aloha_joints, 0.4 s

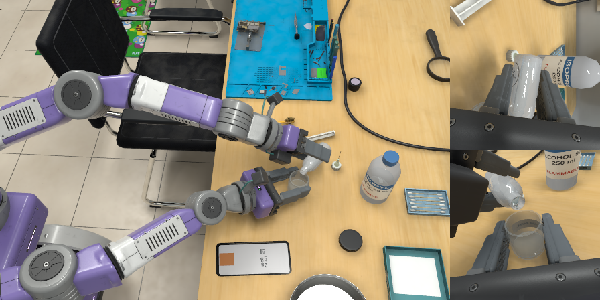R joints -15 98 58 25 46 -15 57, 759 228 33, 84 47 -28, 49 -87 0, 43. L joints 20 64 34 46 -75 26 -84, 802 279 65, 82 4 -58, 55 -36 75, 32. Torso joints 24. Camera 687 -243 866, -10 55 -83, 99 9 -6
[0.344, 1.126, 0.598, 0.804, -1.317, 0.461, -1.475, 0.34, -0.261, 1.716, 1.014, 0.441, 0.798, -0.261, 0.993, 0.46, 0.024]

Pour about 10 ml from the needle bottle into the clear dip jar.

[0.312, 1.076, 0.475, 0.888, -1.448, 0.380, -1.286, 0.29, -0.261, 1.716, 1.015, 0.441, 0.798, -0.261, 0.994, 0.42, 0.024]
